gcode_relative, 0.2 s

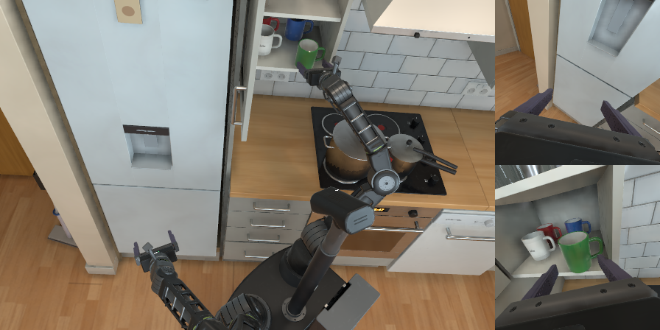R 495 -564 1412, 79 -51 -34, -54 -84 1, 90. L 458 239 1074, 74 -34 -57, -37 -93 7, 110. Camera -149 543 2419, 37 -47 -80, -70 -71 9

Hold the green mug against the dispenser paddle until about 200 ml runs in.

T1 G91 G1 X5.5 Y-4.3 Z-0.6
